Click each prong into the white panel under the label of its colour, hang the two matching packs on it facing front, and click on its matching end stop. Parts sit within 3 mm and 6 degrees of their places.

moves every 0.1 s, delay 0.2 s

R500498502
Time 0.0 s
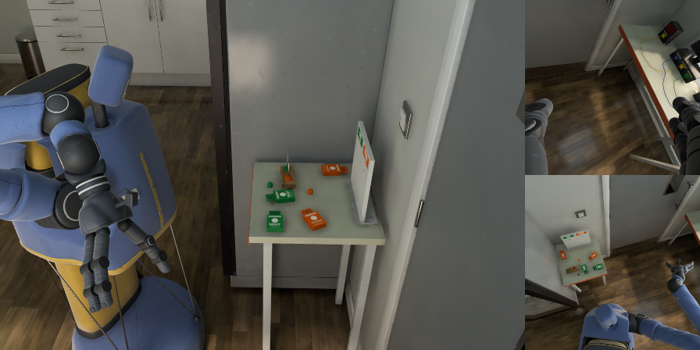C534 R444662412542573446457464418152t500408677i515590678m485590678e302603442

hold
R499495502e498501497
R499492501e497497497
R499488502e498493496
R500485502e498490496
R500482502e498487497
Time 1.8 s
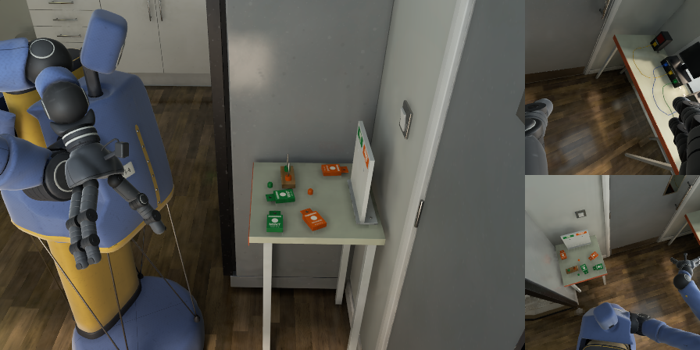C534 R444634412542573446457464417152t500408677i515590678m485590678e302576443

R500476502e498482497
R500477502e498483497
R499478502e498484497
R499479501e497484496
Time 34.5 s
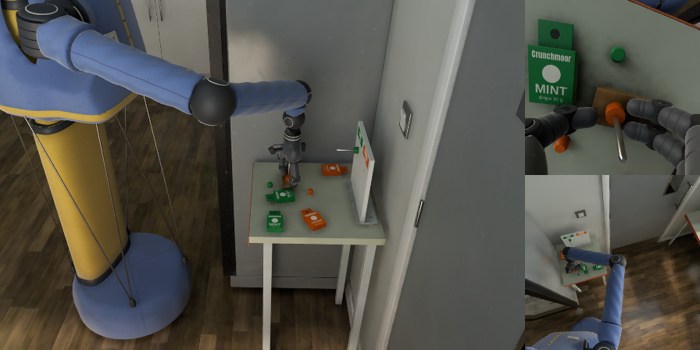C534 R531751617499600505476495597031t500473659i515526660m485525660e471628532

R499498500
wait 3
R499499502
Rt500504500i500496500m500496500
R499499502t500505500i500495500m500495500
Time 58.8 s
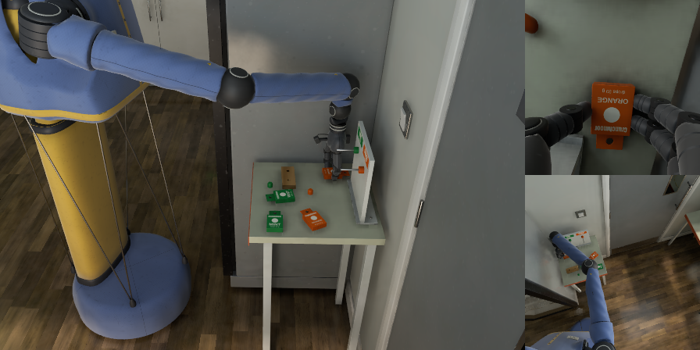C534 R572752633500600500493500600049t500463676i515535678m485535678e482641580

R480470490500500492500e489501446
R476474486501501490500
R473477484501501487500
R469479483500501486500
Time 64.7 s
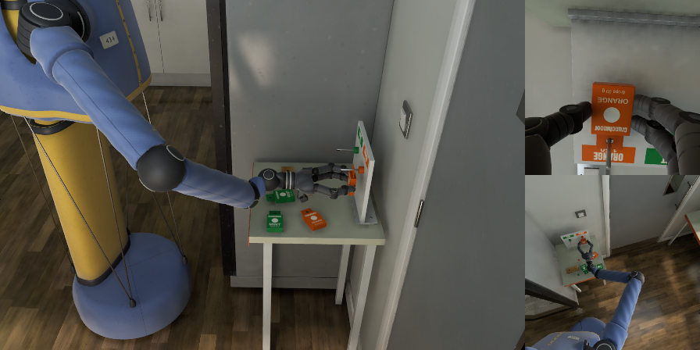C534 R576725577600501498502500600049t500463676i515535678m485534678e440660504

Rt500506499i500495499m500495499
R499500501t500502500i500498500m500498500
Rt500499500i500501500m500501500
Rt500498500i500502500m500502500
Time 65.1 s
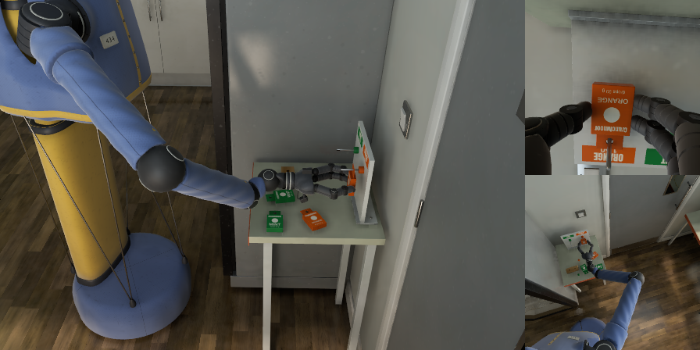C534 R576725577600501498502500600049t500463677i515535678m485535678e440660504

Rt500497500i500504500m500503500
Rt500496500i500504500m500504500
Rt500494500i500507500m500507500
Rt500496500
hold
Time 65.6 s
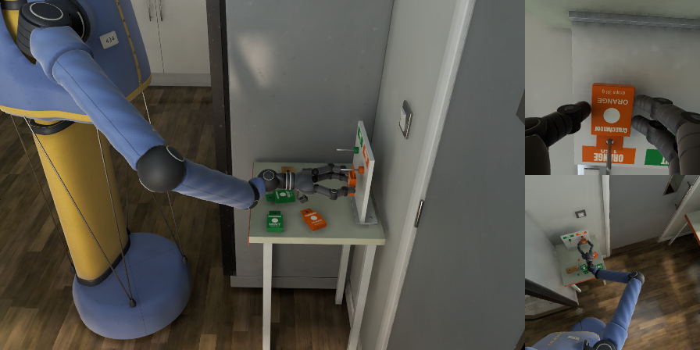C534 R576726577600501498502500600056t500459677i515538678m485538678e440661504

Rt500499500
hold
hold
R481498501500500503500t500498500i500502500m500502500e493495490
R461498502499500506500e485490480
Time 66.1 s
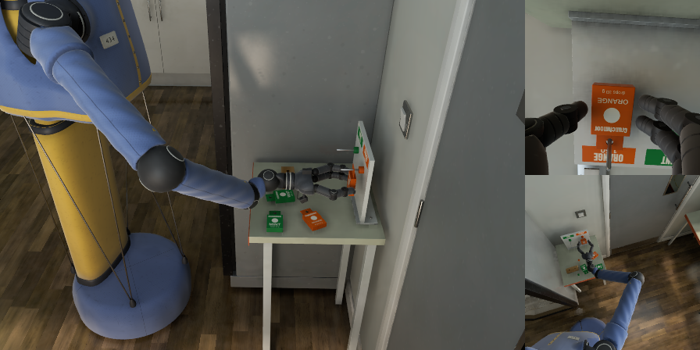C534 R576726577600501498502500600066t500455677i515543678m485543678e440661504

R450497501496499508500t500498500e480487474
R449499500491499511500e480481472
R459502498482497514500
R472502496473494516500e482472473
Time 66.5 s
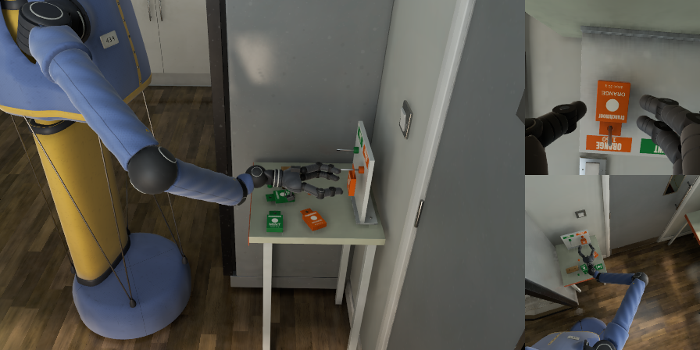C534 R563726577600508498502502600069t500454677i515545678m485545678e435657497

R482504495468491517500e485468475
R487504494467489517500e493459480
R491503493468487517500e500453485
R493503493468486518500e502455489
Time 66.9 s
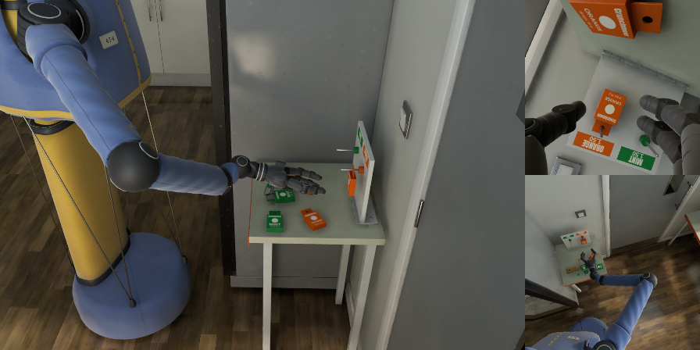C534 R550728575596529498491536593069t500453677i515545678m485545678e428646486

R495503493469484518500e505456493
R496503492470482518500e510457499
R497504492471481518500
R498504492472480518500
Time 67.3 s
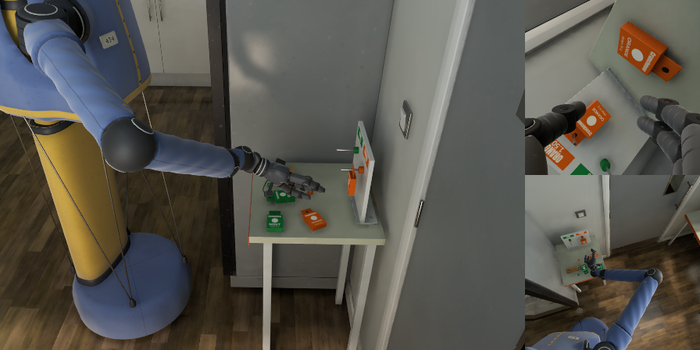C534 R547730572587549498463569563070t500453677i515545678m485545678e430627482

R498503492473478518500
R498503493474476519500e520469514
R498504492475475519500e518478513
R498504493477475518500
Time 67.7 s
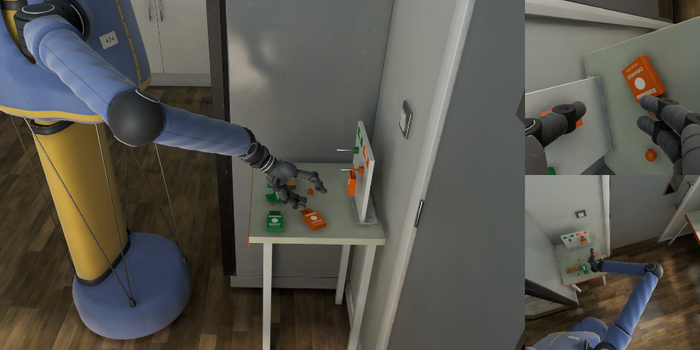C534 R546733568574567498434574516070t500453677i515545678m485545678e437611485

R499503493480475516500
R499502495484477515500e515491512
R499501497490487510500e506505505
R499500499496496504500
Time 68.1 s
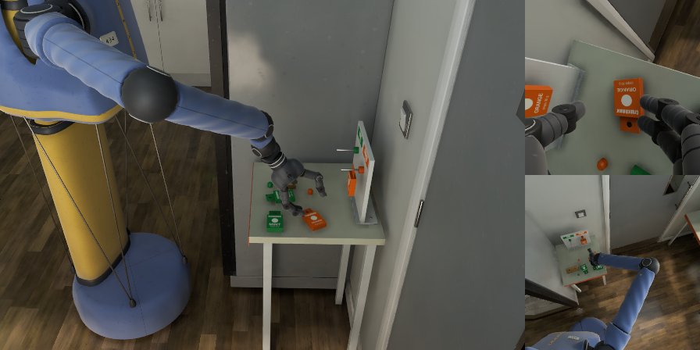C534 R545736564557582497422553467070t500453677i515545678m485545678e444601491

hold
R499499501500500500500
R500498502
R501499502500500501500
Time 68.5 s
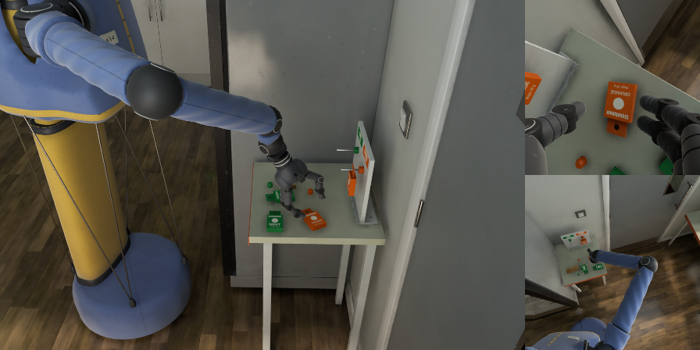C534 R544737563550586496423543453070t500453677i515545678m485545678e445602493

R503501502500500508500
R506503502501501516500
R509505502501501522500
R510507503501501525500
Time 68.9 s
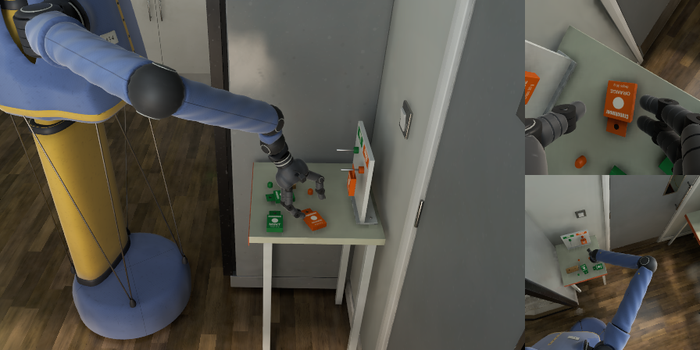C534 R545737564546588497421540453070t500453677i515545678m485545678e447601494

R510509503502501525500
R509512503502501524500
R505518502501501516500
R501523503e516516524
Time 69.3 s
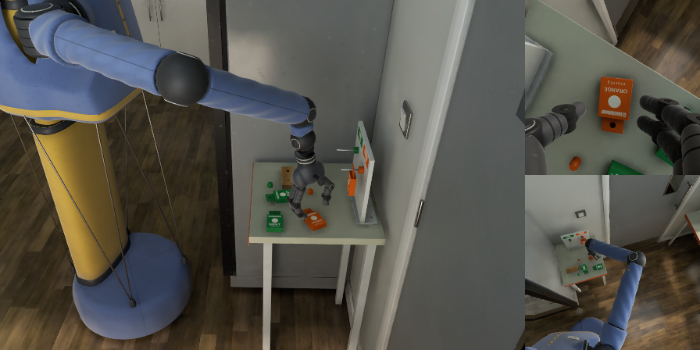C534 R548741564515599499412512455070t500453677i515545678m485545678e460602509

R498521501499500501500e509515513
R500512501
hold
R499501501
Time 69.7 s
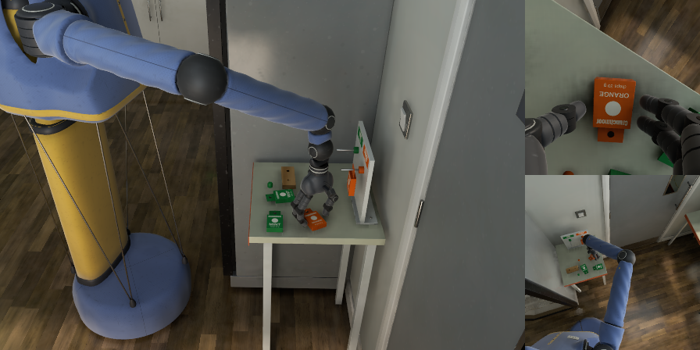C534 R549750565500600499410500455070t500453677i515545678m485545678e467607520

hold
hold
R500498501m500501500
R500496501t500504500i500496500m500496500
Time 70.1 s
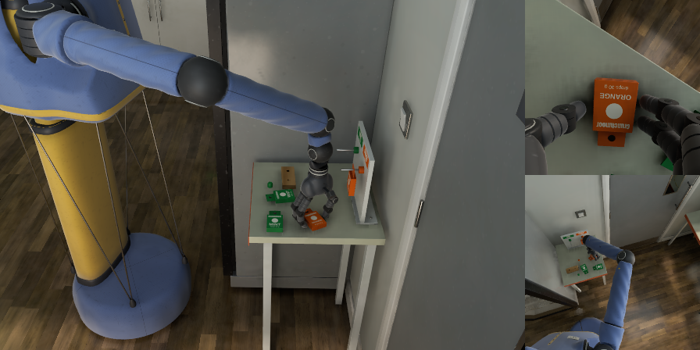C534 R550752565500600499411500455070t500453677i515545678m485545678e467608520

Rt500505500i500495500m500495500
Rt500505500i500495500
Rt500505500i500495500m500495500
Rt500505500i500495500m500495500
Rt500505500i500494500m500494500
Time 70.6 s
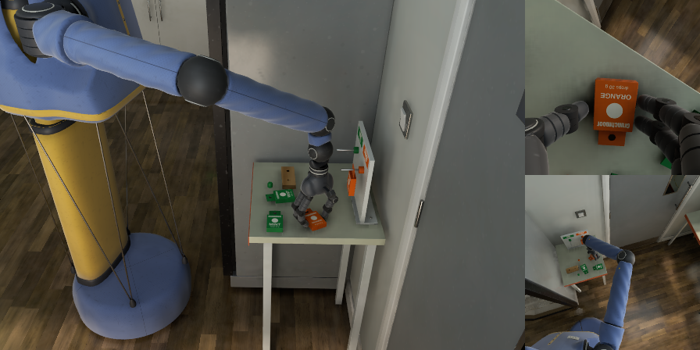C534 R550751565500600499411500455062t500457677i515541678m485541678e467608520

Rt500505500i500494500m500494500
Rt500505500i500494500m500494500
Rt500502499i500498499m500498499
Rt500505499i500497499m500497499
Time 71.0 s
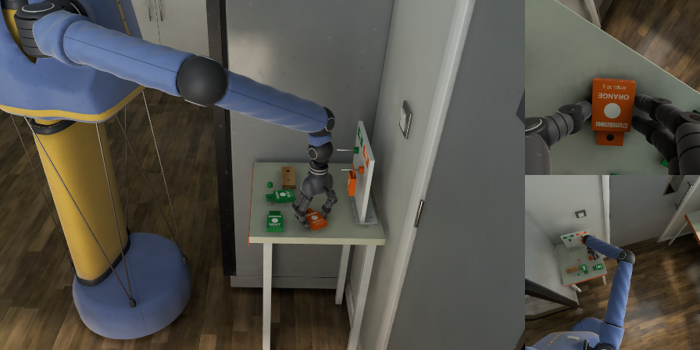C534 R550751565500600499411500455051t500462677i515536679m485536679e467608520

Rt500508498i500495498m500495498
Rt500509498i500494499m500494499
R499498501t500509498
Ri500494499m500494499
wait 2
R499483501500501499500
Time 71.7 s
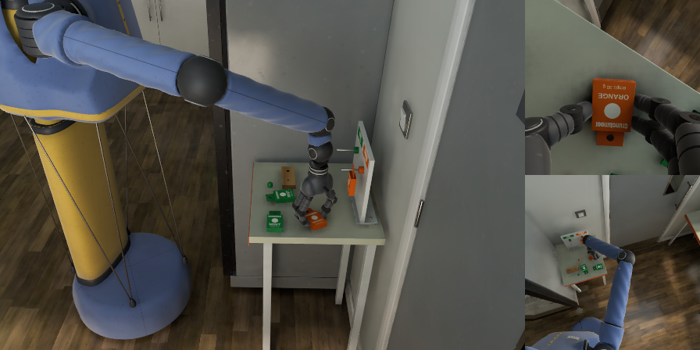C534 R550751565500600499411500455049t500463677i515535678m485535678e467608520

R498468502500504497500
R495463504501513490500
R492469506502522483500
R491477507504527480500
R492484508506527479500
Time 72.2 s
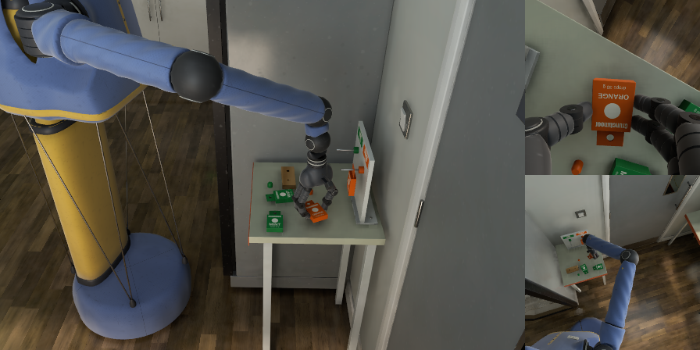C534 R549741565507600499407506463049t500463677i515535678m485535678e463602513

R493490508509526479500e468516464
R494493508511525478500
R496494508513524478500
R498493508514523478500
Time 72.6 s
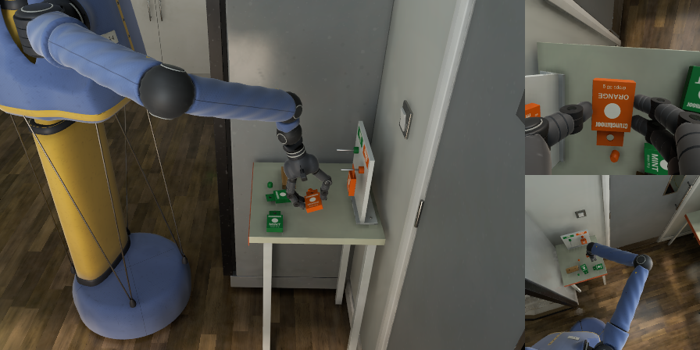C534 R547734568536593499407536503049t500463677i515535678m485535678e449605497

R500494508516522478500
R502494508518521478500e469536480
R503496507518518479500e470535482
R504496507518515480500e473536487
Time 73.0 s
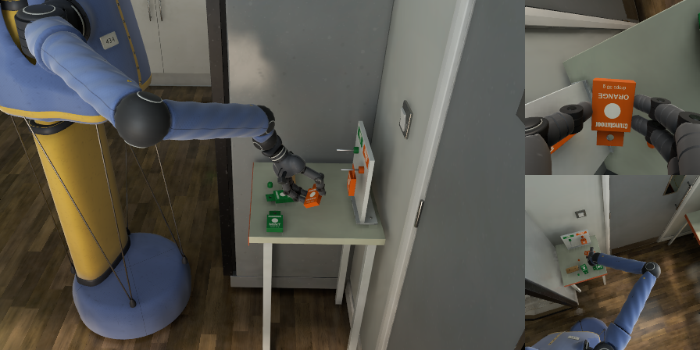C534 R547731571564577499430558543049t500463677i515535678m485535678e436618485

R504497506518513481500e478533491
R506496505518511482500
R507496505518510482500
R507496506518509482500
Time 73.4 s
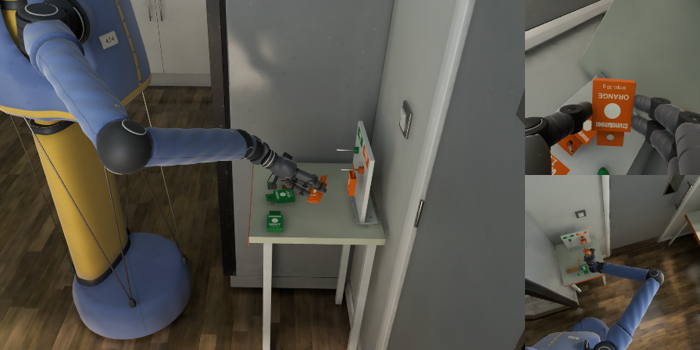C534 R549729573582557499461557572049t500463677i515535678m485535678e427631481

R508496506519508481500e500535512
R510496506521507480500e503540517
R511496507523506478500e503548522
R511496507524505477500e502552526
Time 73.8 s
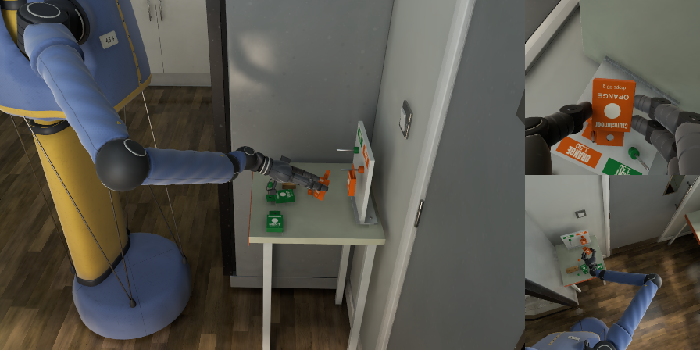C534 R552726574593537499485540590049t500463676i515535678m485535678e424644483

R511495507523504478500e503549528
R509496506518503483500e503538524
R505498504509501490500
hold
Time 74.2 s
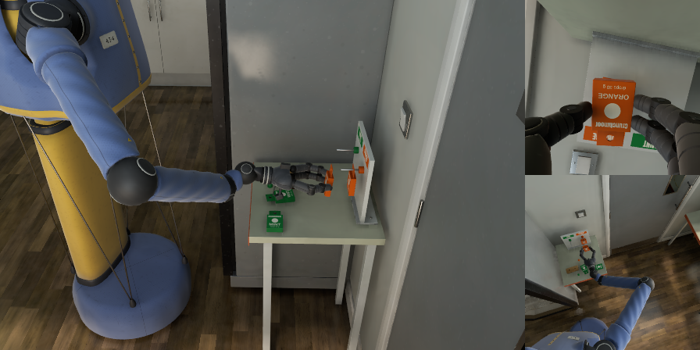C534 R557724576600509500500508600049t500463676i515535678m485535678e425662492

hold
R499498502
R502499502
R509499502
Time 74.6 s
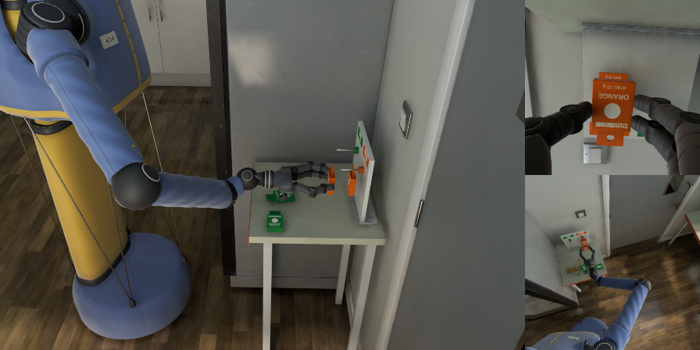C534 R558724577600501499501499600049t500463676i515535678m485535678e425668495

R514499502499501500500
R515499502
R515499502
R517498501e509497506
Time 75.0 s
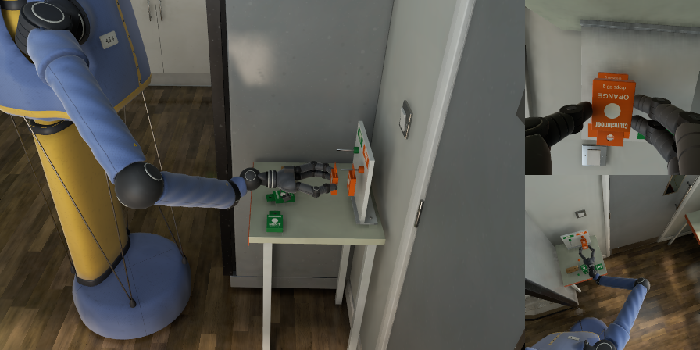C534 R562724577600500499501500600049t500463676i515535678m485535678e427668497

R516498501e509497506
R512499501500501500500e507498505
R506500501
hold
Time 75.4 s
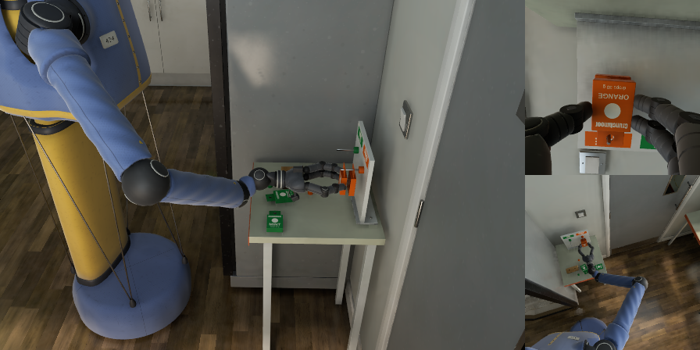C534 R569724577600500498502500600049t500463676i515535678m485535678e431668500

hold
hold
hold
R500500502
R500501502t500506499i500495499m500495499
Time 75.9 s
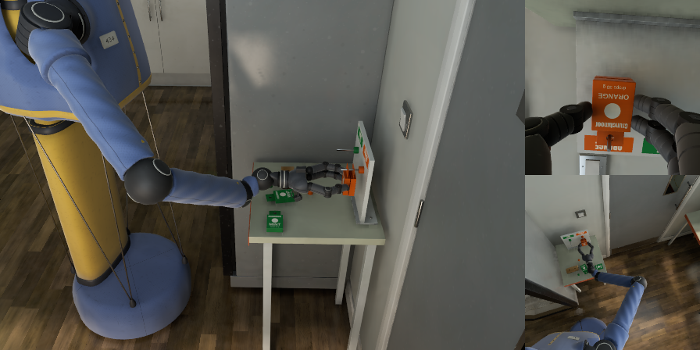C534 R571724577600500497503500600049t500463676i515535678m485535678e432668501

Rt500502500i500498500m500498500
Rt500499500i500501500m500501500
R499500501t500498500i500502500m500502500
Rt500497500i500504500m500504500
Rt500496500i500505500m500505500
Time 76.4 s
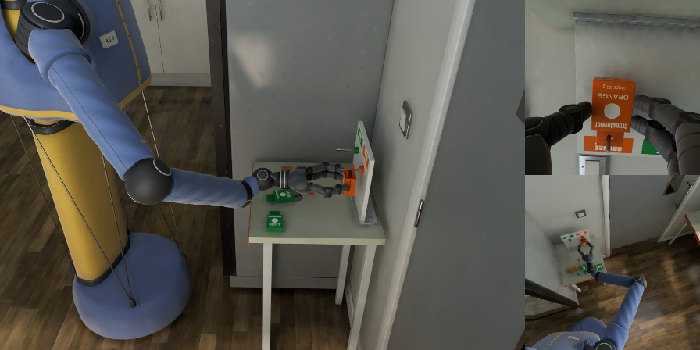C534 R571724577600500497503500600051t500462677i515536678m485535678e432668501

Rt500494500i500506500m500506500
Rm500505500
hold
hold
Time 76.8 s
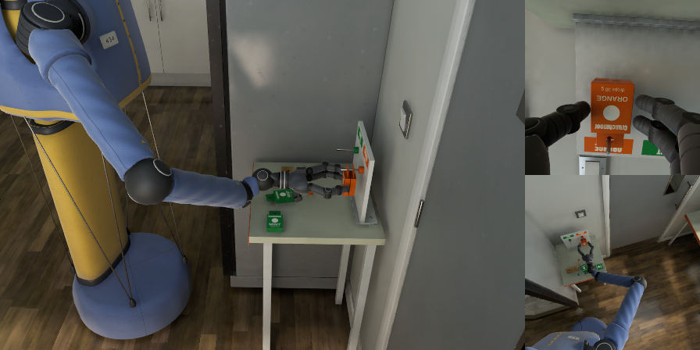C534 R571725577600500497503500600060t500458677i515541678m485540678e432668501

hold
hold
R480498502500500503500t500498500i500503500m500502500
R461498502498499507500e482490478
R452498502490499510500m500502500e481482473
